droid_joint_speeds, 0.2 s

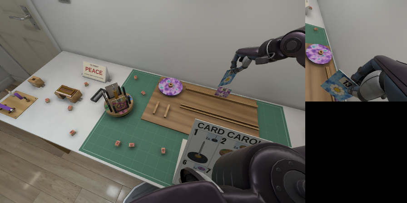R joints 97 112 -90 110 85 -57 7, 347 -497 1072, 5 0 -100, 99 -13 4, 0, tips 12 33 104, 20 43 105, 5 43 105, -8 33 50, -18 33 45. Torso joints 716. Base. Head -26 54. Camera 115 -36 1428, 53 -25 -81, -44 -90 0

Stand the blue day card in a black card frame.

[-0.04, -0.30, 0.01, 0.18, 0.29, 0.09, -0.31, 1.00, 0.000, 0.000, 0.000, 0.000, 0.000, 0.000, 0.000, 0.000, 0.000, 0.000, 0.000, 0.000, 0.000, 0.000, 0.000, 0.000, 0.000, 0.000, 0.00, 0.00, 0.00]
